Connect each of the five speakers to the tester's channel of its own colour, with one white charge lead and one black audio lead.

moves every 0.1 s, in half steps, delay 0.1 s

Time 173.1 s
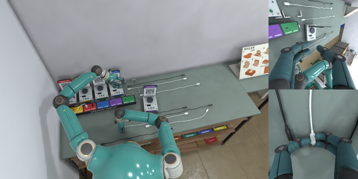C553 R472846413500600499520499402008t500486628i512512629m488512629e545789396 L475771464569572507573431502017t500518646i512483647m488483647e389737402

R512476504 L507498495
R526450507503498503500 L514498491
R538438511511492511500 L519498487
R548436514517484517500 L523498483
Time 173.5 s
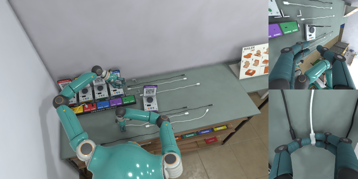C553 R475840414499600501521501402008t500486628i512512630m488512629e548786397 L477771463569572508572431502017t500518646i512483647m488483647e389736402

R553436516521482522500 L525496482
R555438516521482522500 L523496483502500499500
R558440517523482521500 L523498481
R558440517525482521500 L523498481
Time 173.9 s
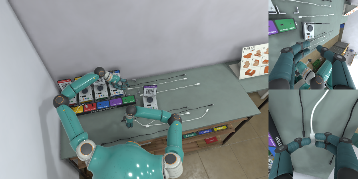C553 R488825418481597517533522408008t500486628i512512630m488512629e573781394 L482770459569572508572431502017t500518646i512483647m488483647e390735402

R559442516527482520500 L523498483
R560444518526482518500 L523496483
R561446520526482518500 L523496481
R559446521528484517500 L523498481
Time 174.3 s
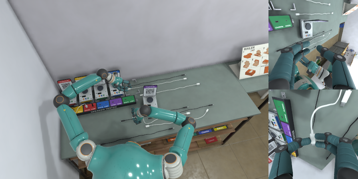C553 R499813422466589530539543418008t500486628i512512630m488512629e589779388 L487770455569572508572431502017t500518646i512483647m488483647e390734402

R561446520528486517500 L523498483
R561446520530486517500 L523498483
R561448520530486517500 L523498481
R561450520531486514500 L523498481499500498500
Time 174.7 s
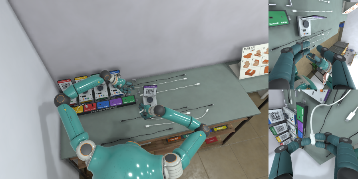C553 R512800427451575544540564435008t500486628i512512630m488512629e607777374 L492769451569572508572431502017t500518646i512483647m488483647e392733403

R561450520531486514500 L523498483
R561450520529488515500 L523500481e511484500
R552458519521494509500 L523500481e511486500
R538468516515494501500 L523498481
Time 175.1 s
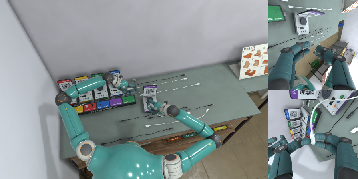C553 R527787432438556555537583458008t500486628i512512630m488512629e621773355 L498769446569572508572431502017t500518646i512483647m488483647e394730403

R521484509526476479500 L522502483
R507496502547458459500 L523500483
R500500500557450451500 L523500481
R500500500560448448500 L523500481
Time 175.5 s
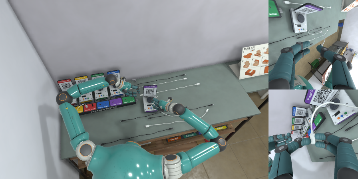C553 R531784433437554556555582483008t500486628i512512630m488512629e622771353 L502769443569572508572431502017t500518646i512483647m488483647e396729404

R500500500560448448500 L523500481
R500500500560448448500 L523502481
R500500500560448448500 L523502481
R500500500560448448500 L523502481
